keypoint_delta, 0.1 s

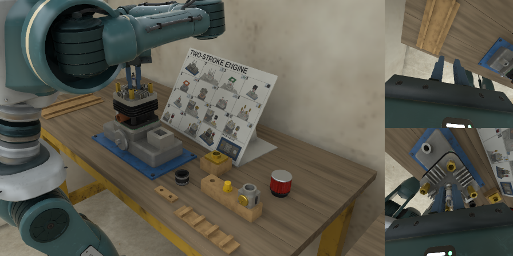R -183 396 1050, -1 100 0, 96 0 27, 15. L -482 356 1320, 1 100 0, 83 -1 -55, 22. Base. Camera 619, 0 46 89, 100 0 0

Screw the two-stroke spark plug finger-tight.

R500500500514500513486500485 L500501500
